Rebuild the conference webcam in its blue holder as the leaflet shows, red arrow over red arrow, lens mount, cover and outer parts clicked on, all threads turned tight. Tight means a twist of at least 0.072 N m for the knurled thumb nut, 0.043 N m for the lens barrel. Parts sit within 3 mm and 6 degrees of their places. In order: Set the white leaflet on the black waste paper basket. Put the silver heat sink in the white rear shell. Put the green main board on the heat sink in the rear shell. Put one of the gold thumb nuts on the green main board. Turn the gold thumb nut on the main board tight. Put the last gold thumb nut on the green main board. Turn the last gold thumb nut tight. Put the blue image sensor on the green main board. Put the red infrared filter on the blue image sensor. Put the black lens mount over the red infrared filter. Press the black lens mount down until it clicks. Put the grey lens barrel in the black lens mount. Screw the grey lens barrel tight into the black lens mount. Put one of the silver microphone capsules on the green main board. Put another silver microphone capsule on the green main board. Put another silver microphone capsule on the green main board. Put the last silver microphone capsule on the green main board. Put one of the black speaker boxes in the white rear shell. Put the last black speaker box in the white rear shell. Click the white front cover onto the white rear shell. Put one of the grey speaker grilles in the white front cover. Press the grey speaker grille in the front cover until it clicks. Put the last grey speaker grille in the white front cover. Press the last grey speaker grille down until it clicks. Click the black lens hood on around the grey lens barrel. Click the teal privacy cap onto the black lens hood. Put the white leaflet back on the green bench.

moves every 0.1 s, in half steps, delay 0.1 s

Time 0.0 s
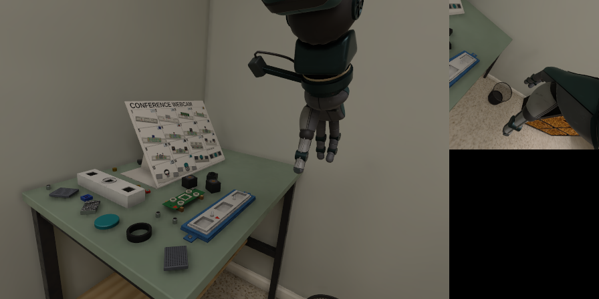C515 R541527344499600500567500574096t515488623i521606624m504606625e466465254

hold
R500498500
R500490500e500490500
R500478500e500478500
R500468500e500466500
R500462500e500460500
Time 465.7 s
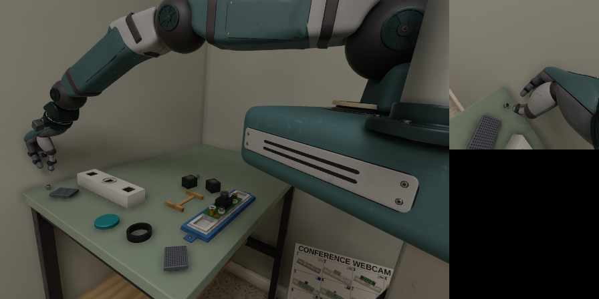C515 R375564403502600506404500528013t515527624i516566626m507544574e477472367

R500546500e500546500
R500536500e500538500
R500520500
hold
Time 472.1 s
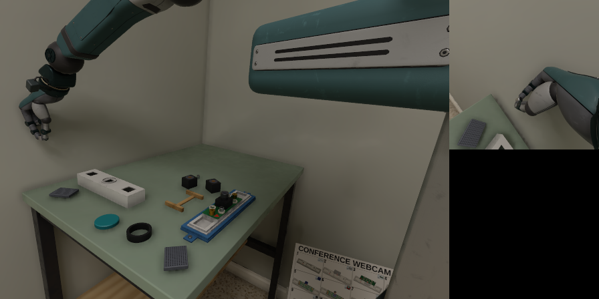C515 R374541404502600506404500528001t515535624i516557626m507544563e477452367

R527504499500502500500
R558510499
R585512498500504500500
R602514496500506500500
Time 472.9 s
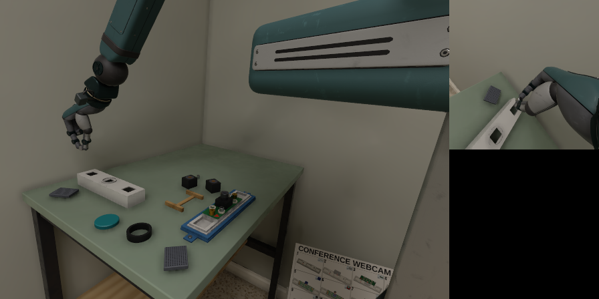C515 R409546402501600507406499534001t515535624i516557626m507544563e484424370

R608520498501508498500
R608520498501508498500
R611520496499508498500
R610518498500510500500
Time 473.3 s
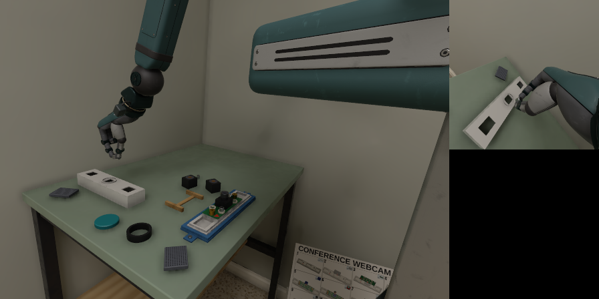C515 R432551401502600507408499540001t515535624i516557626m507544563e489417373

R608520498500510500500
R608520498499512498500
R608520498499512498500
R610520498500514500500
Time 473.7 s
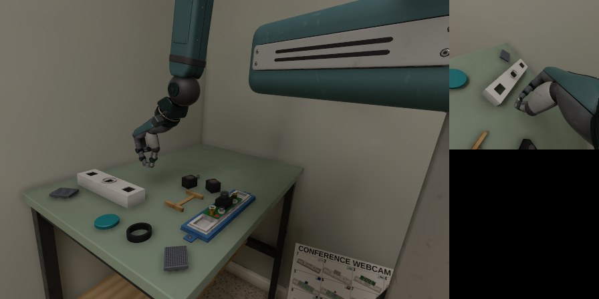C515 R452554400502600506412499547001t515535624i516557626m507544563e492415377

R610520498500516500500
R610518498500516500500
R610518498501518498500
R610520498501520498500
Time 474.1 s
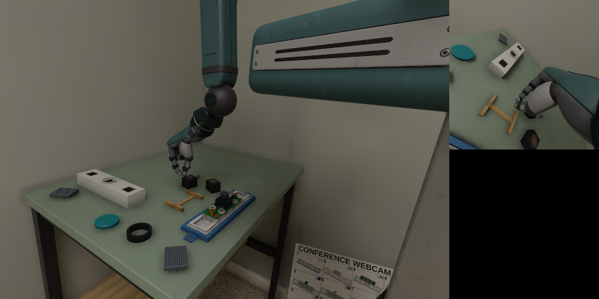C515 R476558398502600506418498557001t515535624i516557626m507544563e496417384

R610520498500522500500
R608520498500522500500t502507498m500501499
R593524500501520498500
R572530501501518498500
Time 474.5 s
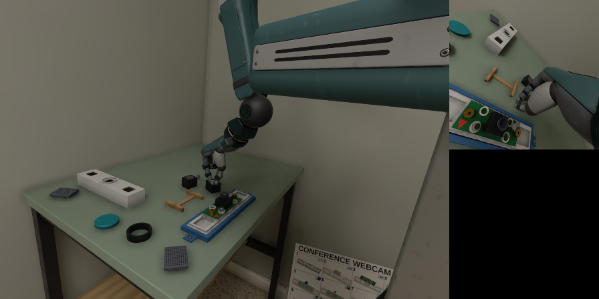C515 R499562397503600506428499569001t516535624i516557626m507545563e502424395

R543534501
R520530501500504500500
R506518502
R501506502500500500500
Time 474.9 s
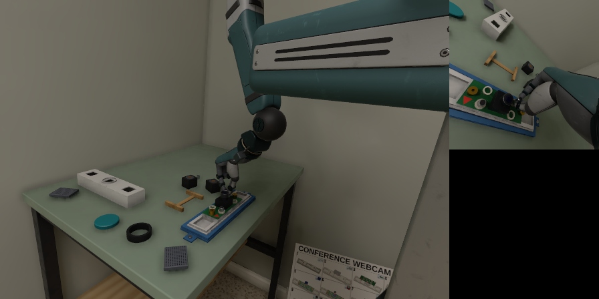C515 R506569397504600505432499574001t516535624i516557626m507545562e506434402

hold
R502500501
hold
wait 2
R505492497
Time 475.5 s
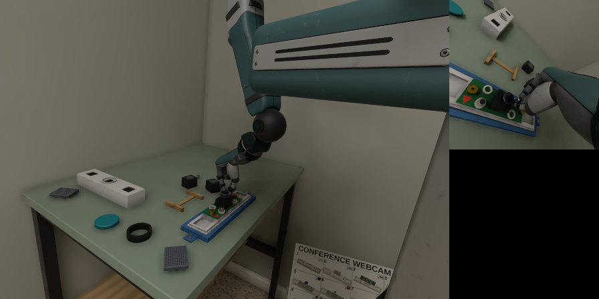C515 R507569397504600506432499574001t516535624i516557626m507545562e506435402

R512486493500502500500
R522494487500504500500
R529508485500504500500t499507498
R524514488500504500500
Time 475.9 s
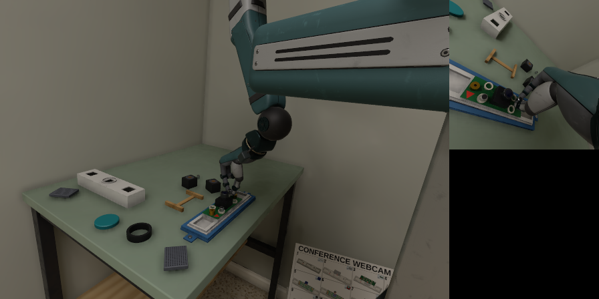C515 R511568395504600505434499575001t516535624i516557626m507545562e508436404

R515512491
R507506496
R504502499
hold
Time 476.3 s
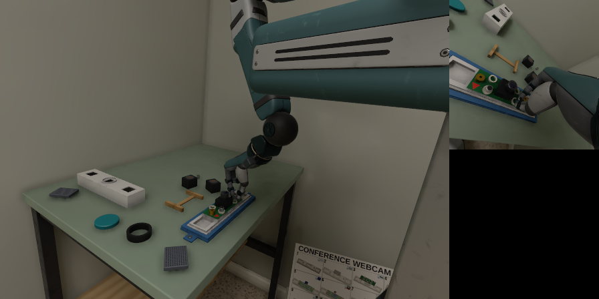C515 R513570394505600506435499576001t515535624i516557626m507545562e508439405

R500500500500500500500
R500500500
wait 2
R498506499
R498512499
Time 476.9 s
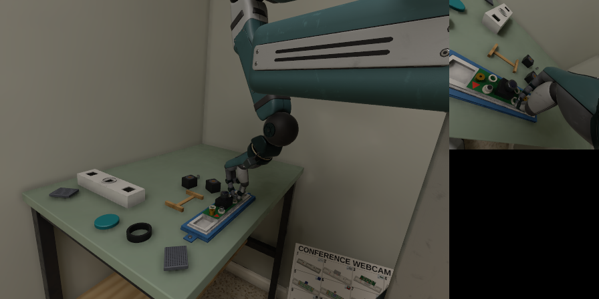C515 R513570394505600506435499576001t515535624i516557626m507545562e508440405

R498512499
R500510500
R500506500
hold
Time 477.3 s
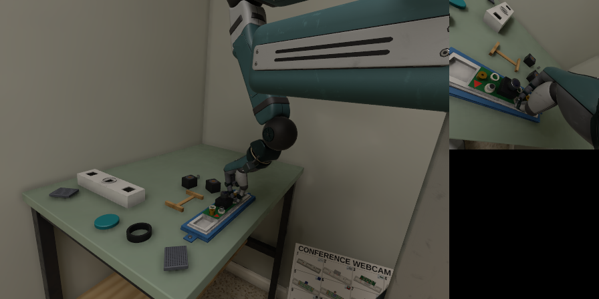C515 R512573394504600506435499576001t515535624i516557626m507545562e508442405

hold
Rt501504499i501496499
Rt501500500i500499500
Rt500498500i500502500
Rt500497500i500503500
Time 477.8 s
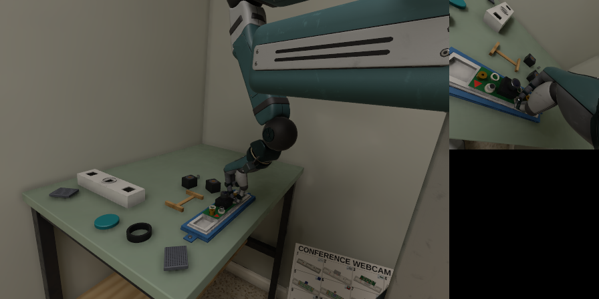C515 R512573393504600506435499576003t516534624i516558626m507545562e508442405

hold
hold
Rt500501500i499502500
hold
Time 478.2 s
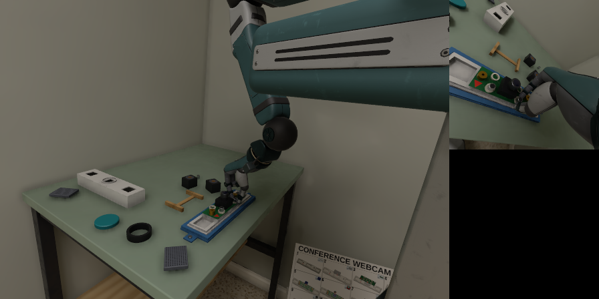C515 R513573393504600506435499576005t515532624i516559625m507545562e508442405

Ri499503500
hold
hold
Rt500499500i499505501
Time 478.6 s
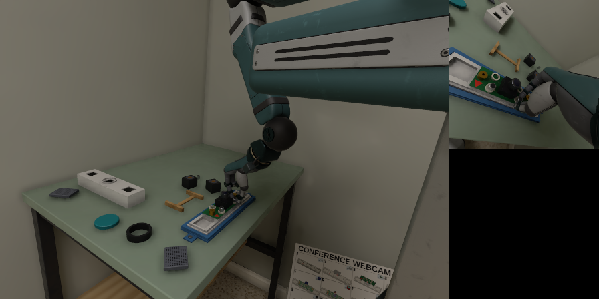C515 R513573393504600505435499576004t516533624i516560625m507545562e508442405

hold
Ri499505501
Ri499505501
hold
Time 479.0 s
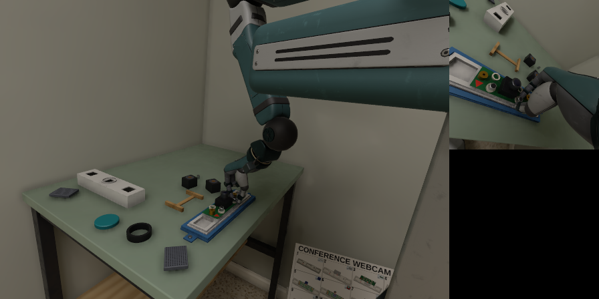C515 R513573393504600506435499576006t515532624i515561625m507545562e508442405

Ri499505501
hold
R499500502i499505501
R499494502
R499486502i499505501
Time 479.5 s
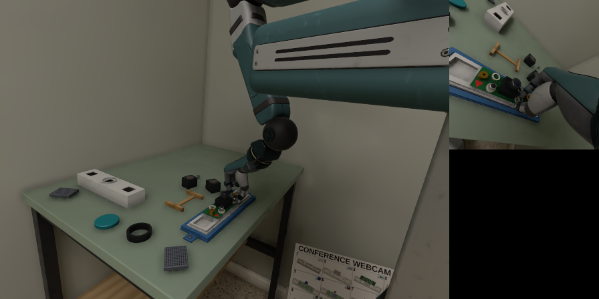C515 R513572393505600505435499576006t515532624i515562625m507545562e508442405

R499480502i499504501
R501476502500502500500i499503500m500500501
R504470509500504500500t500499500i500499499m500499505
R506466522500508500500i501497499m500499504
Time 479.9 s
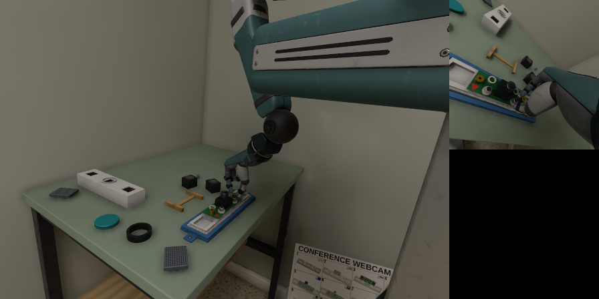C515 R513568394504600505436499576009t516532624i515567626m507545563e508438405

R512470542498512499500m500499507
R516480558498516499500t500496500i500501500
R513488551498514499500
R510492534498508499500m499500502
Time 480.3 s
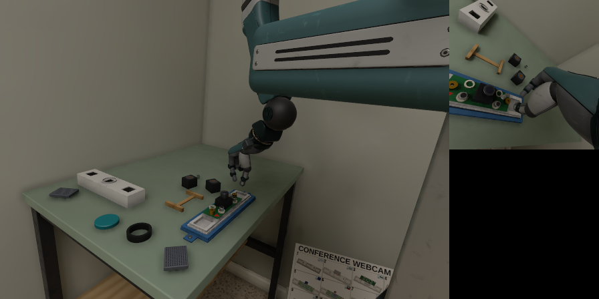C515 R515562404505600504444500583011t515529624i515566625m507544570e517426407

R506494516m499500502
hold
R502500501500500500500m500500502
Rm500500502
Rm500500502
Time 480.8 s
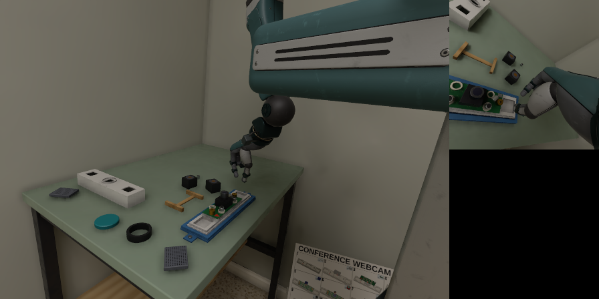C515 R516561406506600503445500584012t515528624i515567625m506543572e519425407

hold
hold
R497504497499504504500
R494508492499508510500
R489512487498514514500
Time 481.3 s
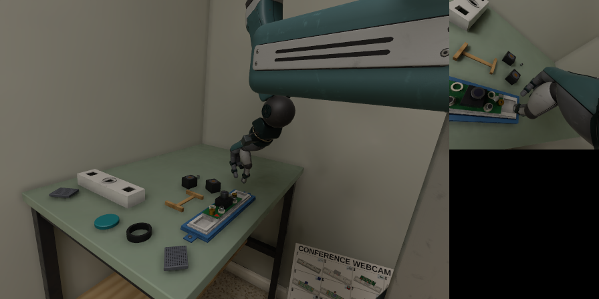C515 R515562405503600503448499585012t515528624i515567625m506543574e518427407

R484516481495518519500t500503500i500496500
R482518481494518521500i501496499
R484518481496518522500i500497500
R488516484497516518500t500502500i500497499
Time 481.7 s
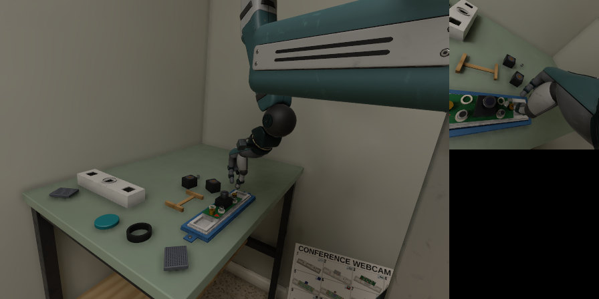C515 R511566402488599500461495592008t515530624i516563625m506543574e514435408

R490512485496512514500t500498500i500501500
R492512490497508510500t500503499i500497499
R495512495498504506500t500499500i500502500
Rt500503500i500498500m500500499
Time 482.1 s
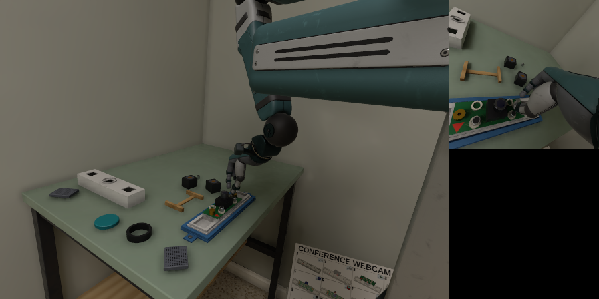C515 R509568399481598499467494594007t516531624i516562625m506543574e512440407

Rt500506499i500495499m500500497
hold
Rt500505499i500495499m500500497
R500502500t499495501i499504501m500500502
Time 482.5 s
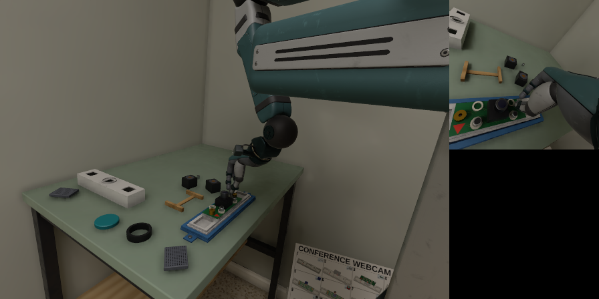C515 R509569399480598499467494594000t516537623i516557624m506543571e511441407

hold
R500500500
Rt500498501m500500502
Rm500500501
hold
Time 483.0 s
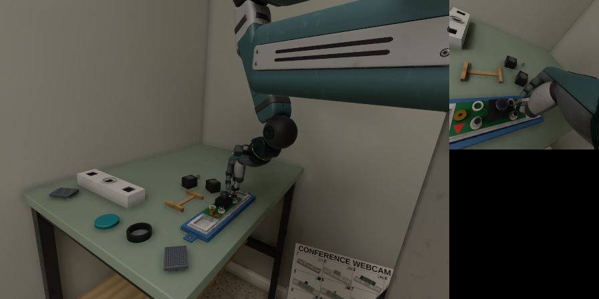C515 R509569399480598499467494594007t515531624i515562625m506543574e511441407

hold
R500506500
R499512502
R499510504
R498506506
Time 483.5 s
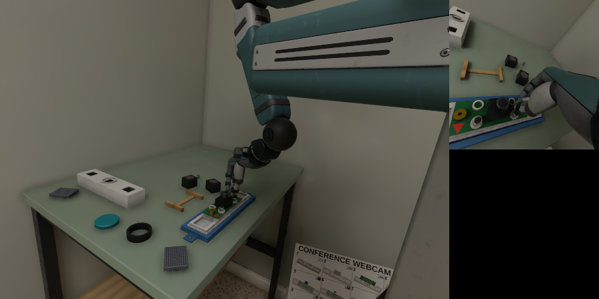C515 R509571400480598499467494594007t515531625i515562625m506543574e511442408

R499504504
R499504502
R500504500
R501504498
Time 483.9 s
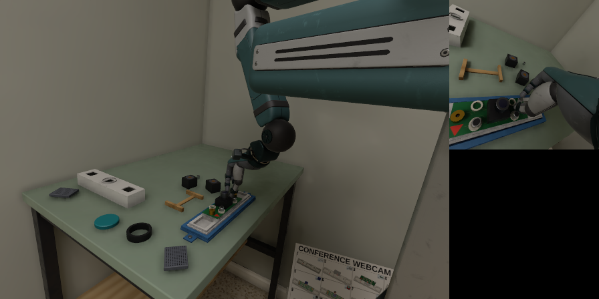C515 R509572400480598499467494594007t515531625i515562625m506543574e511443408

R501504498
R500506500t500499500
hold
hold
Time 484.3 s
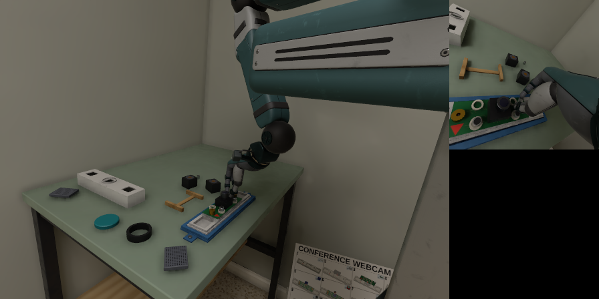C515 R509572400480598499467494594005t516532624i515562625m506543574e511444408

Rt499497500
hold
hold
hold
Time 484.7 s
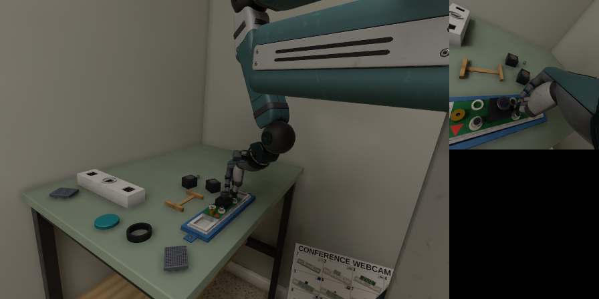C515 R509572400480598499467494594006t516532624i515562625m506543574e511444408

R501502498
R501504498t499497501i500497501
Rt499498501
Ri501495500
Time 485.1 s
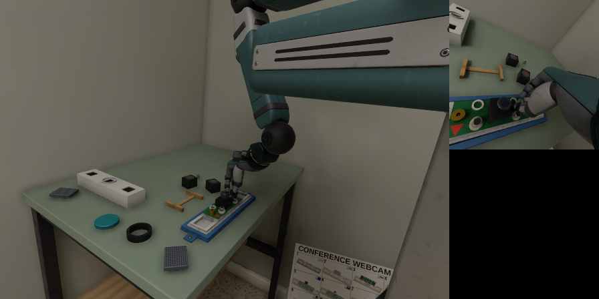C515 R509573400480598499467494594005t516532624i515561626m506543574e511444408

Rt500501500i501497499
Rt500504499i501495498m500500497
hold
R502502499t500505499i501494498m500500497
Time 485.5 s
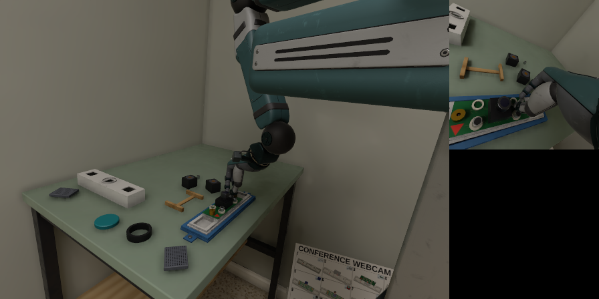C515 R509573400480598499467494594004t516533624i516560626m506543572e511444408

Rm500500497
Rm500500497
Rm500500497
hold
Ri500493498m500501498
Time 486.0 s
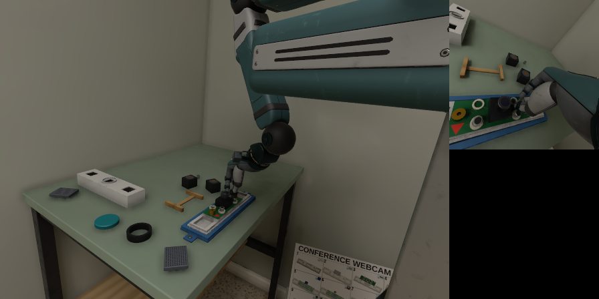C515 R509573400480598499467494594003t516533624i516560626m506544568e511445408

hold
hold
hold
R502500501
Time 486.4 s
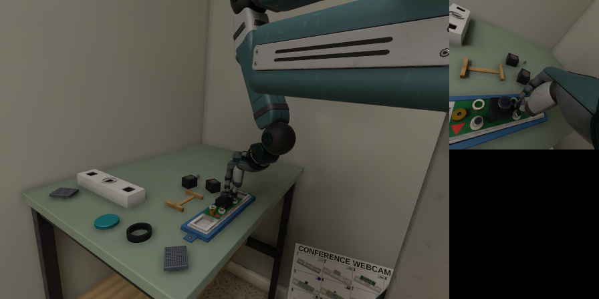C515 R509573400480598499467494594004t516533624i516560626m506545567e511445408

R502496501
R502494501
R502494501
R502492501i500499500
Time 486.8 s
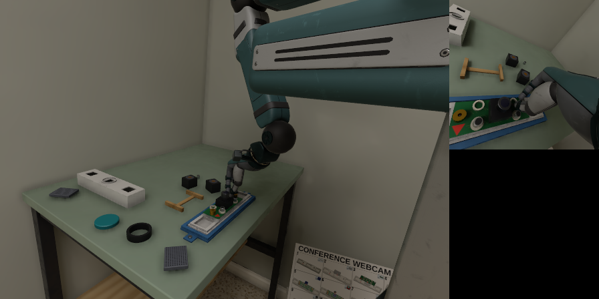C515 R509572400480598499467494594000t516535624i516555624m506545567e511444408

R500490500i500501500
R500488500i500500501m500499501
R500488500i500499500
Rt499500501i499501501m500499507
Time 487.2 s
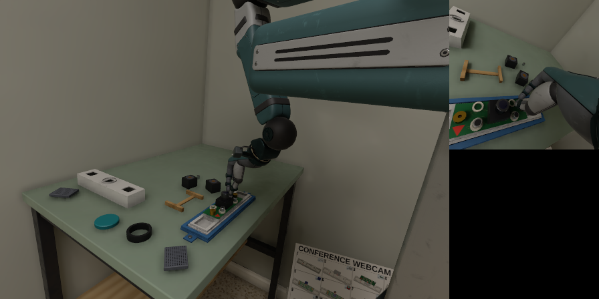C515 R509569400480598499467494594000t516537623i516555625m506544568e511441407

R500498500t499500500i500499499m500500506
Rt500500501i500502501m500500505
Rt500502499i500497499m500500501
Rt500503499i500496499m500500497
Rt500500501i500501500m500500501
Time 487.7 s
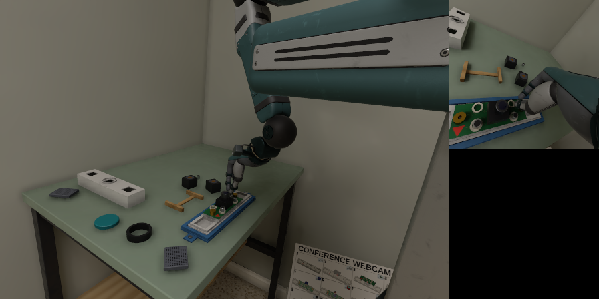C515 R509569400480598499467494594000t515538624i516554625m506543573e511441407

hold
hold
hold
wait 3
R510490503500504500500
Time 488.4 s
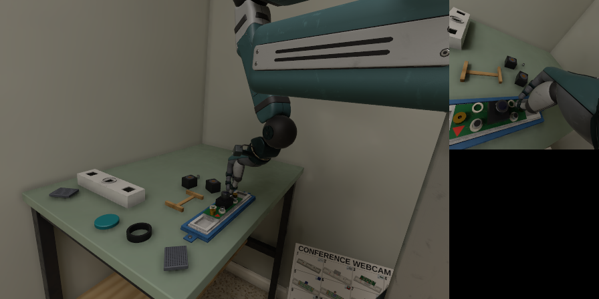C515 R509569400480598499467494594000t515537625i516556625m506543574e511441407

R519482505500508500500t500494499i499506500
R527484509500510500500t500493499i499507500
R527492509500510500500
R519496505t500497500
